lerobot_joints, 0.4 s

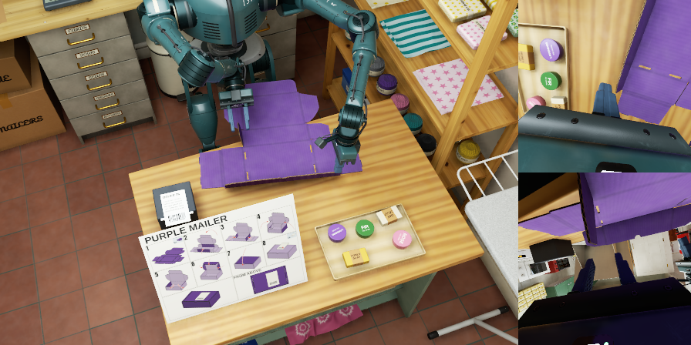R joints 101 -11 -135 130 40 -112 -19, 370 -50 987, 92 -14 -37, 16 99 1, 37. L joints 97 28 -111 62 108 -66 -69, 623 192 996, 14 -15 -98, -98 13 -17, 0. Torso joints 453. Base. Camera 1464 -265 2442, -52 13 -84, 29 96 -3
{"right_j1.pos": 101.3, "right_j2.pos": -11.2, "right_j3.pos": -134.9, "right_j4.pos": 129.7, "right_j5.pos": 40.2, "right_j6.pos": -111.6, "right_j7.pos": -18.5, "right_grip.pos": 34, "left_j1.pos": 97.3, "left_j2.pos": 28.2, "left_j3.pos": -110.9, "left_j4.pos": 61.9, "left_j5.pos": 107.8, "left_j6.pos": -66.2, "left_j7.pos": -68.6, "left_grip.pos": 0, "t1.pos": 453.3, "forward.pos": 0.0, "left.pos": 0.0, "turn_left.pos": 0.0}

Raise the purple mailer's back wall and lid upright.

{"right_j1.pos": 96.8, "right_j2.pos": -13.7, "right_j3.pos": -137.9, "right_j4.pos": 125.8, "right_j5.pos": 39.2, "right_j6.pos": -112.3, "right_j7.pos": -17.0, "right_grip.pos": 34, "left_j1.pos": 97.3, "left_j2.pos": 28.3, "left_j3.pos": -110.9, "left_j4.pos": 62.0, "left_j5.pos": 107.8, "left_j6.pos": -66.1, "left_j7.pos": -68.6, "left_grip.pos": 0, "t1.pos": 453.4, "forward.pos": 0.0, "left.pos": -0.1, "turn_left.pos": 0.0}
